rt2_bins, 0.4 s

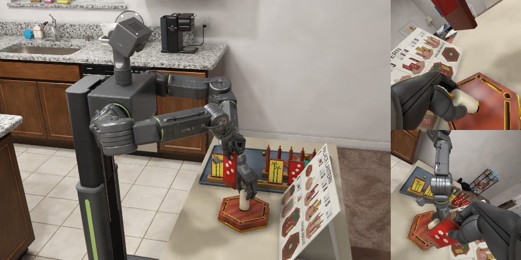R 491 -188 302, 0 0 -100, 50 86 0, 2, tips 13 31 105, 18 45 105, 2 44 105, -8 34 56, -18 33 50. L 534 -102 98, 1 2 -100, -76 65 0, 30, tips 14 -18 104, 19 -61 105, 4 -61 105, -8 -34 56, -18 -33 50. Base. Camera 669 -1398 979, -22 88 -43, 97 23 -2

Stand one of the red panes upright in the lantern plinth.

0 128 128 128 128 128 128 255 128 128 128 128 128 128 128 128 128 128 128 128 128 128 128 129 129 120 128 128 128 206 128 128 128 128 128 128 128 128 128 128 128 128 128 128 128 128 128 128
